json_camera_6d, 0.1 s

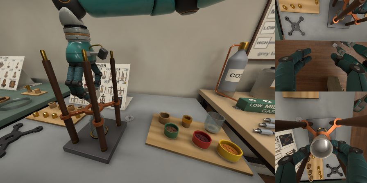R -160 -4 314, 1 92 40, -24 39 -89, 48, tips 0 -33 145, 12 32 147, -12 32 147. L -330 -43 132, -1 92 39, 97 10 -20, 51, tips 0 35 146, 12 -34 147, -12 -33 147. Base. Head -41 23. Camera 1074, 0 -92 -39
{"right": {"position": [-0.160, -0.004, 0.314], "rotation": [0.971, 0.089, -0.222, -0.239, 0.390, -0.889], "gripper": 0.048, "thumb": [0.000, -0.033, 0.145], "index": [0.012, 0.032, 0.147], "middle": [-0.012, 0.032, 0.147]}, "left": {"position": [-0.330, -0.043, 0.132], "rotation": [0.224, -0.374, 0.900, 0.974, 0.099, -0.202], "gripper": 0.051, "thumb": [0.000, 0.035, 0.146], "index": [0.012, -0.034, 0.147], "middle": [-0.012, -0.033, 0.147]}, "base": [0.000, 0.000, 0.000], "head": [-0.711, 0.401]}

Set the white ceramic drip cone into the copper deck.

{"right": {"position": [-0.160, -0.002, 0.314], "rotation": [0.971, 0.089, -0.223, -0.240, 0.390, -0.889], "gripper": 0.033, "thumb": [0.000, -0.023, 0.143], "index": [0.012, 0.024, 0.145], "middle": [-0.012, 0.024, 0.145]}, "left": {"position": [-0.330, -0.043, 0.133], "rotation": [0.224, -0.374, 0.900, 0.974, 0.099, -0.202], "gripper": 0.052, "thumb": [0.000, 0.035, 0.146], "index": [0.012, -0.033, 0.147], "middle": [-0.012, -0.034, 0.147]}, "base": [0.000, 0.000, 0.000], "head": [-0.710, 0.401]}
